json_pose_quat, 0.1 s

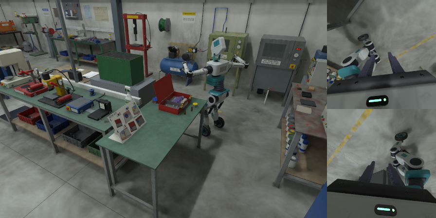R 165 -491 141, 20 43 -88, -91 42 0, 50. L 328 323 150, -5 -29 -95, 99 -17 0, 50. Base. Camera -1587 2409 1219, 67 -55 -50, -64 -77 0
{"right": {"position": [0.165, -0.491, 0.141], "rotation": [0.205, -0.524, 0.816, 0.131], "gripper": 0.050}, "left": {"position": [0.328, 0.323, 0.150], "rotation": [0.097, 0.755, 0.638, -0.115], "gripper": 0.050}, "base": [0.000, 0.000, 0.000]}

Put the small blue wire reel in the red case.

{"right": {"position": [0.164, -0.491, 0.141]}, "base": [0.012, 0.001, 0.090]}
